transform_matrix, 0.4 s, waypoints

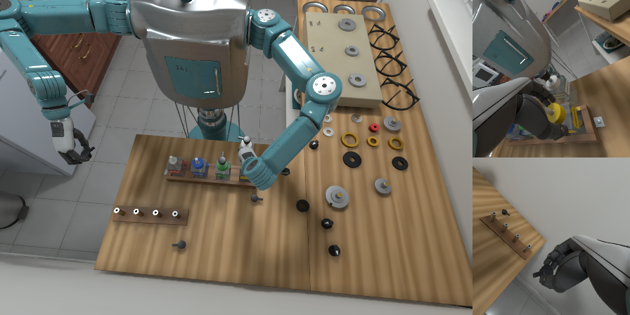R 499 -286 228, 0 0 -100, 99 11 0, 19, tips 15 29 124, 24 63 125, 6 64 125. L 436 236 126, 0 -1 -100, 89 45 0, 53, tips 17 -13 125, 23 -81 126, 6 -80 126. Base. Camera 765 232 893, -42 -5 -90, -12 99 1
right matrix: -0.106 0.994 0.000 0.499 0.994 0.106 0.004 -0.286 0.004 0.000 -1.000 0.228; gripper: 0.019; thumb: 0.015 0.029 0.124; index: 0.024 0.063 0.125; middle: 0.006 0.064 0.125
left matrix: -0.452 0.892 0.001 0.436 0.892 0.452 -0.005 0.236 -0.005 -0.002 -1.000 0.126; gripper: 0.053; thumb: 0.017 -0.013 0.125; index: 0.023 -0.081 0.126; middle: 0.006 -0.080 0.126
base: 0.000 0.000 0.000

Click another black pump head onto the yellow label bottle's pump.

right matrix: -0.106 0.994 0.000 0.500 0.994 0.106 0.004 -0.286 0.004 0.000 -1.000 0.227; gripper: 0.005; thumb: 0.016 0.045 0.119; index: 0.023 0.055 0.123; middle: 0.006 0.056 0.122
left matrix: -0.456 0.890 0.003 0.436 0.890 0.456 -0.006 0.236 -0.007 0.000 -1.000 0.141; gripper: 0.055; thumb: 0.016 -0.012 0.125; index: 0.024 -0.082 0.126; middle: 0.006 -0.081 0.126
